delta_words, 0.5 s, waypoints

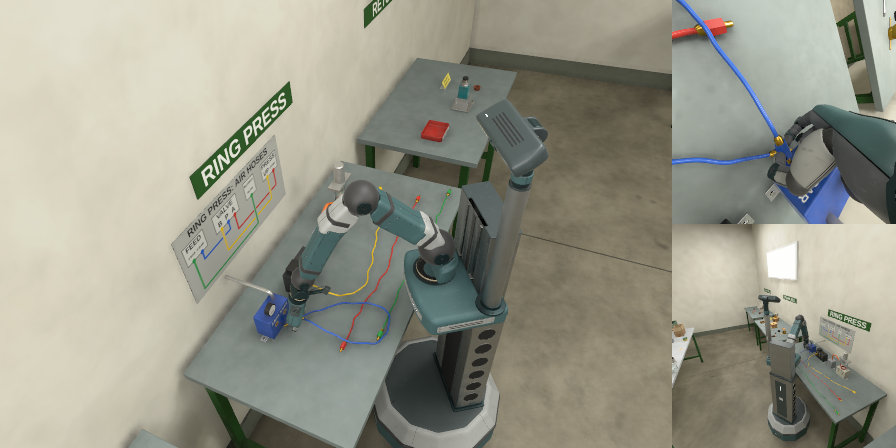R -234 1429 1018, -13 82 55, -32 49 -81, 4, tips 20 33 106, 20 58 107, 7 45 62. Base. Camera 1473, -5 70 72, 100 7 0

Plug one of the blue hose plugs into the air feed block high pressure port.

R left 13 up 1 away 7 tipaway 1 close 4t501511494i501489493m500500500 B500500500
